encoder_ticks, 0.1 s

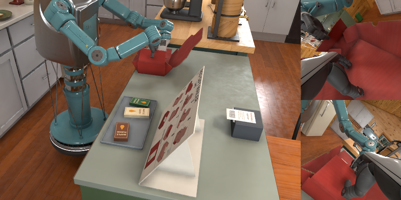R joints 59 17 -28 79 81 -90 -55, 540 -73 112, 0 24 -97, -2 97 24, 26, tips 16 19 106, 16 77 108, 6 42 74. L joints 63 9 -45 63 69 -75 -59, 578 21 17, 11 -1 -99, 1 100 -1, 76, tips 15 -1 124, 21 -92 125, 4 -92 125. Torso joints 261. Base. Camera 795 -1454 739, -15 82 -56, 98 21 4
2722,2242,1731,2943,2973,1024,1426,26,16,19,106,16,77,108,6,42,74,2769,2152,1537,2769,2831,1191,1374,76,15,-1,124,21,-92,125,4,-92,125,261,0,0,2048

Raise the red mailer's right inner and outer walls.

2726,2249,1736,2936,2980,1016,1420,27,16,18,106,16,77,108,6,42,74,2760,2149,1536,2750,2832,1203,1355,61,17,-12,125,21,-85,126,4,-92,125,261,0,0,2048
